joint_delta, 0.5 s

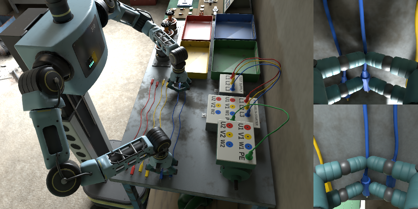R joints 20 47 -47 106 46 -85 43, 394 -232 2, 0 0 -100, 100 0 0, 0, tips 19 -5 110, 19 8 110, -19 11 108, -19 -11 108. L joints 24 48 -52 106 48 -84 45, 394 224 2, 0 0 -100, -100 2 0, 0, tips 19 6 110, 19 -7 110, -19 -11 108, -19 11 108. Torso joints 782. Base. Camera 539 -645 894, -20 63 -75, 97 20 -9

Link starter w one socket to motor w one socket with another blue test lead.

R508511512528516473508500t500507494i500489492m500493496r500508496 L507512512530515474509500t500494495i500509493m500506497r500493497 B500500500
